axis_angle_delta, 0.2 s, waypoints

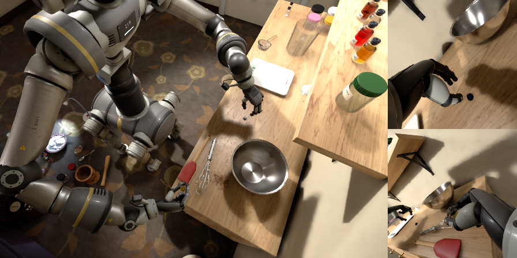R 571 -301 81, 4 98 -20, 100 -3 3, 0, tips 13 32 104, 14 45 104, 6 38 53, -9 36 48, -19 35 43. L 652 90 76, 5 -2 -100, -96 28 -5, 27, tips 12 -19 104, 20 -59 106, 5 -59 105, -8 -34 55, -18 -33 50. Camera 660 -403 769, -22 40 -89, 88 47 0

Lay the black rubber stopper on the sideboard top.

right position: 0.0 -1.1 -2.0; rotation: -0.95 0.24 -0.20 1.5; thumb: 0.0 0.5 -0.1; index: 0.1 -0.4 -0.1; middle: 0.0 0.0 0.0; ring: 0.0 0.0 -0.1; little: 0.1 -0.1 0.0
left position: 0.0 0.5 -1.8; rotation: 0.00 0.00 1.00 1.0; gripper: 2.7; thumb: 0.0 -0.1 0.0; index: 0.0 0.0 0.0; middle: 0.0 0.0 0.0; ring: 0.0 0.0 0.0; little: 0.0 0.0 -0.1
